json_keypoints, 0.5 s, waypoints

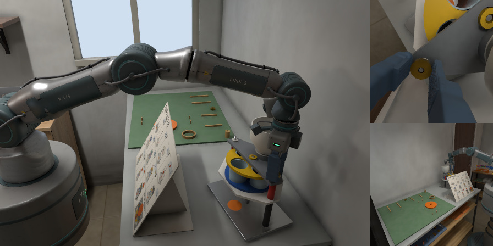R 768 -169 223, 1 0 -100, 66 75 0, 29. Base. Camera 424 -748 733, 12 86 -49, 99 -15 -1
{"arm": {"points": [767.2, -169.0, 343.3, 751.9, -187.4, 223.2, 783.8, -150.6, 223.4]}, "base": [0.0, 0.0, 0.000]}

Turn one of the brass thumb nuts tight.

{"arm": {"points": [772.6, -180.8, 343.5, 751.7, -179.8, 223.4, 794.5, -181.3, 223.6]}, "base": [-0.1, 0.0, 0.000]}
